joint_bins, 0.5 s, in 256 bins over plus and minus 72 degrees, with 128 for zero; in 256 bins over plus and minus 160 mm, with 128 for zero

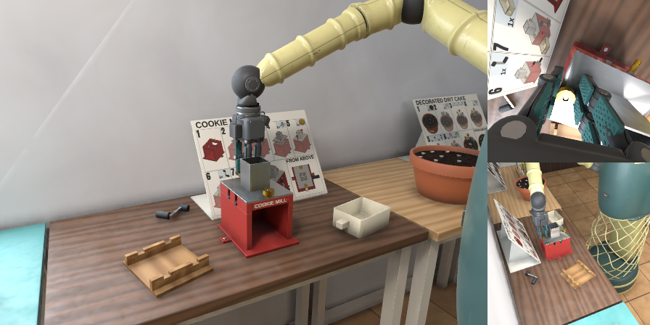R joints 124 21 52 101 119 63 161, 733 -10 158, 1 1 -100, -99 17 0, 26. Torso joints 584. Base. Camera 58 620 469, 71 -64 -30, -67 -74 -1

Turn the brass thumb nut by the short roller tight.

128 128 128 128 129 128 130 94 128 128 128 128
